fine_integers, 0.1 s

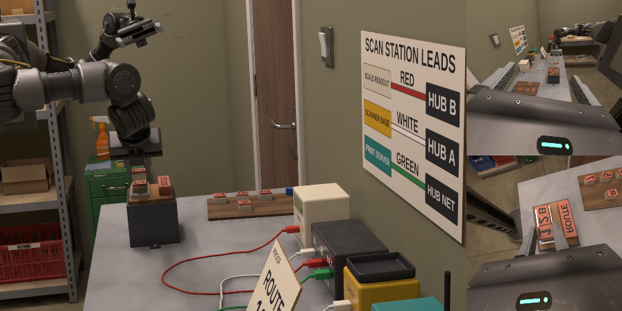R 329 -454 177, 13 69 -71, 98 -18 1, 31. L 464 94 432, -7 -99 -9, -95 9 -30, 110. Base. Camera 72 -1983 559, 29 93 -23, 95 -31 -6
32909,-45425,17669,-19423,-16161,-8084,3081,46447,9360,43202,10354,-15315,13334,11000,0,0,0

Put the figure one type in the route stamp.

32708,-45498,17054,-19442,-16150,-8043,2082,46515,9382,43171,10358,-15311,13332,11000,21,2,0
